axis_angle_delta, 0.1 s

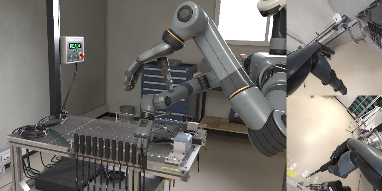R 546 42 62, 0 0 -100, 13 99 0, 17, tips 17 28 123, 25 62 125, 6 62 124, -14 42 56. L 462 393 414, 0 0 -100, -100 0 0, 96, tips 17 13 122, 29 -106 123, 6 -107 125, -18 -107 121. Base. Camera 299 1212 570, 21 -95 -21, -97 -22 3

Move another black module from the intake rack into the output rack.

right position: 0.0 0.0 0.0; gripper: 0.2; thumb: 0.3 2.4 -0.8; index: -0.1 -1.3 -0.5; middle: 0.0 -1.1 -0.5; ring: 0.0 0.0 0.0
left position: 0.0 0.0 0.0
